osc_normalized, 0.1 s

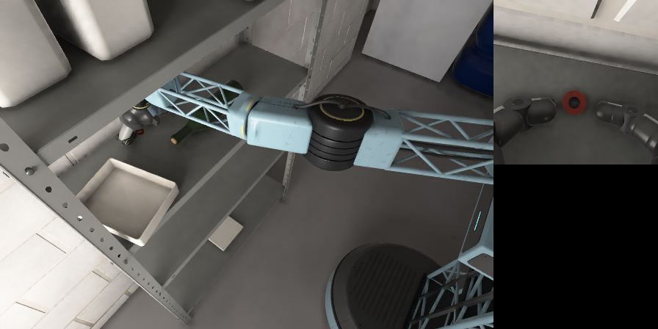R 1061 350 12, 41 -1 -91, 12 -99 7, 39, tips 0 -32 158, 30 124 157, 0 30 160, -30 124 157. Camera 400 650 701, 36 -47 -81, -79 -61 0

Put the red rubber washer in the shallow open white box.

[-0.003, 0.001, -0.022, 0.000, 0.000, 0.000, 0.48, 0.000, 0.000, 0.000, 0.000, 0.000, 0.000, 0.000, 0.000, 0.000, 0.000, 0.000, 0.000]
